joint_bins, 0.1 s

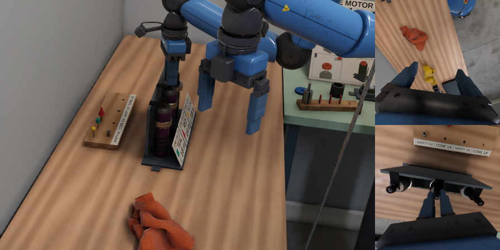R joints 63 9 103 0 -112 153, 262 -571 184, 0 0 -100, -59 -81 0, 17. L joints -32 61 52 0 -113 32, 626 -121 397, 0 0 -100, 0 100 0, 94. Torso joints 813. Base. Camera 1371 385 881, -68 -54 -50, -66 75 8

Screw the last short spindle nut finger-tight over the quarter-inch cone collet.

128 128 128 128 128 140 87 128 128 128 128 128 128 255 128 128 128 128
